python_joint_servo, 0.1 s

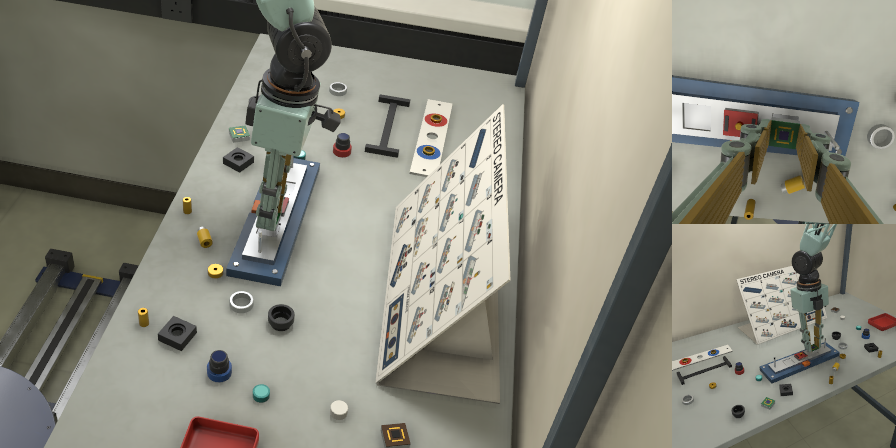R joints -23 44 115 -2 28 24, 641 255 874, -9 -5 -99, 0 -100 5, 35. Torso joints 165. Base. Camera 889 -829 1851, -9 74 -67, 98 19 8
arm.servo_j([-0.401, 0.764, 1.999, -0.028, 0.484, 0.426])
arm.gripper.move(0.035)
torso.move(0.165)
base.move(0.000, 0.000, 0.000)

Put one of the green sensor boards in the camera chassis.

arm.servo_j([-0.400, 0.769, 1.997, -0.029, 0.482, 0.427])
arm.gripper.move(0.025)
